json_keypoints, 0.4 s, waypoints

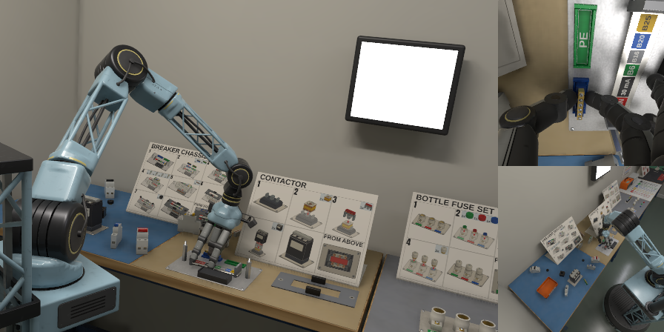R 651 45 30, -10 14 -98, -94 -35 5, 9, tips 0 -18 175, 30 95 176, 0 15 178, -30 103 173. Base. Camera -426 -976 680, 74 63 -23, 66 -74 11
{"arm": {"points": [663.3, 28.3, 148.2, 664.6, 50.1, 29.3, 637.6, 40.0, 30.7], "thumb": [0.0, -17.7, 174.7], "index": [30.3, 94.7, 176.1], "middle": [0.0, 14.5, 177.9], "ring": [-30.3, 103.4, 173.2]}, "base": [0.0, 0.0, 0.000]}

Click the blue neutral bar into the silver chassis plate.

{"arm": {"points": [662.6, 29.0, 167.7, 667.5, 52.2, 48.7, 633.6, 39.6, 50.3], "thumb": [0.0, -22.9, 174.7], "index": [30.3, 99.7, 173.1], "middle": [0.0, 20.4, 177.6], "ring": [-30.3, 106.7, 170.9]}}
